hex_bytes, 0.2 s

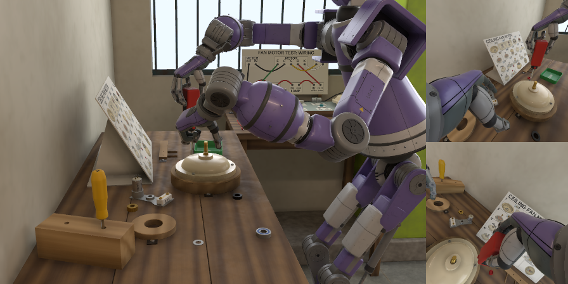R -71 271 1321, 3 100 -5, -96 1 -29, 36, tips 16 13 124, 27 62 125, 8 66 124, -10 43 55. L -25 321 1054, 21 87 45, 91 0 -41, 47, tips 16 -4 124, 15 -89 126, 6 -43 74, -10 -40 66. Base. Camera 509, 0 29 96, 100 -1 0

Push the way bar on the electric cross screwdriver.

8028007C0800800800C70800800800800800800800800800800800800800800800800800800835800800800800800800800800800800800800800800800
